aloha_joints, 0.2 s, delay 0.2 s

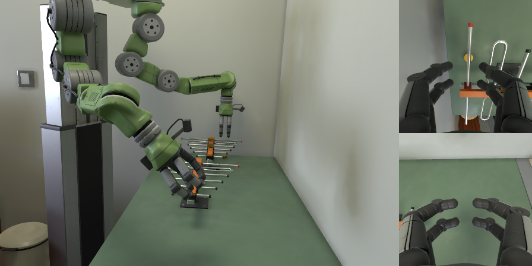R joints 30 -17 76 34 61 -82 53, 607 -334 177, 63 29 -72, 42 -91 0, 22, tips 19 -19 131, 18 19 131, -18 19 131, -18 -19 131. L joints 51 -28 84 41 41 -120 103, 325 498 125, 0 0 -100, 40 -92 0, 46, tips 18 31 147, 18 -31 147, -18 -31 147, -18 31 146. Torso joints 801. Base. Camera 907 -942 444, -44 88 -20, 89 45 4
[0.892, -0.493, 1.474, 0.712, 0.717, -2.094, 1.806, 0.36, 0.018, 0.031, 0.147, 0.018, -0.031, 0.147, -0.018, -0.031, 0.147, -0.018, 0.031, 0.146, 0.522, -0.288, 1.333, 0.594, 1.068, -1.432, 0.923, 0.18, 0.019, -0.019, 0.131, 0.018, 0.019, 0.131, -0.018, 0.019, 0.131, -0.018, -0.019, 0.131, 0.801, 0.000, 0.000, 0.000]

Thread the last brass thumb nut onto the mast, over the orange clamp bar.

[0.898, -0.443, 1.376, 0.697, 0.656, -1.998, 1.746, 0.36, 0.018, 0.031, 0.147, 0.018, -0.031, 0.147, -0.018, -0.031, 0.147, -0.018, 0.031, 0.146, 0.522, -0.290, 1.335, 0.596, 1.068, -1.434, 0.924, 0.18, 0.019, -0.020, 0.131, 0.018, 0.019, 0.131, -0.018, 0.019, 0.131, -0.018, -0.019, 0.131, 0.800, 0.000, 0.000, 0.000]
